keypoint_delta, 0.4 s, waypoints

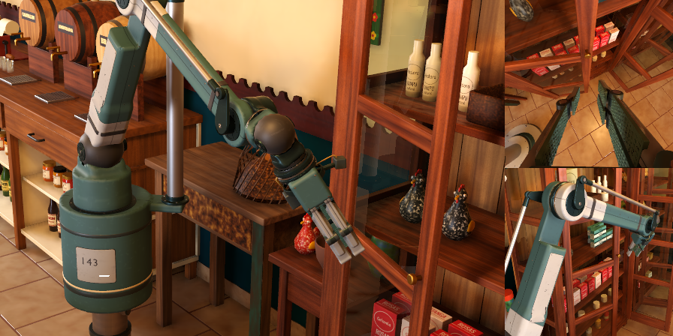R 227 735 1515, 54 84 7, 16 -2 -99, 41. Camera 1935, 1 35 94, 100 -3 0

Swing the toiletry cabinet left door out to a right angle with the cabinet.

R573536483488494528511496534
